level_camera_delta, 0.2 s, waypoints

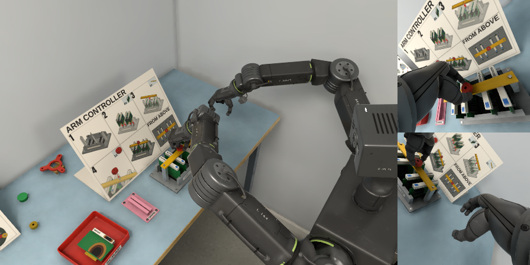R 88 816 942, 0 100 0, -94 0 34, 44, tips 13 11 104, 20 68 105, 5 68 105, -8 34 55, -18 33 50. L -63 856 792, 0 100 0, 95 0 -30, 10, tips 12 -23 104, 13 -54 105, 5 -38 52, -9 -36 47, -18 -35 43. Base. Camera 1818, 0 70 71, 100 -1 0

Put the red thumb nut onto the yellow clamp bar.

R500500500500500500499t500500500i500499500m500499500r500500499l500500500 L500501499500521500490t500489497i502512497m500500500r500500500l500500500 B500500500
